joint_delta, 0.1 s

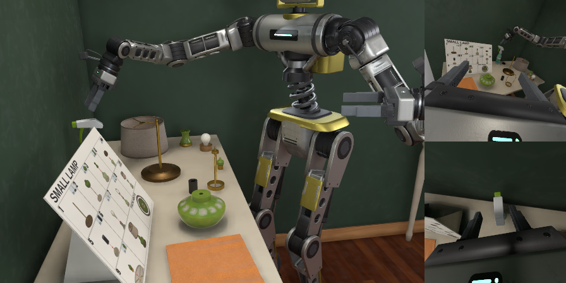R joints 67 42 -55 72 50 -75 -147, 646 -341 292, 53 -10 -84, -17 -98 1, 60. L joints -13 33 53 105 124 -95 120, 321 381 373, 52 -85 -7, -85 -53 1, 110. Torso joints 461. Base. Camera 1020 807 570, -57 -75 -34, -79 61 -2

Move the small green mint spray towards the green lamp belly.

R491481496456478529520500 L500500500500500500500500 B500500500
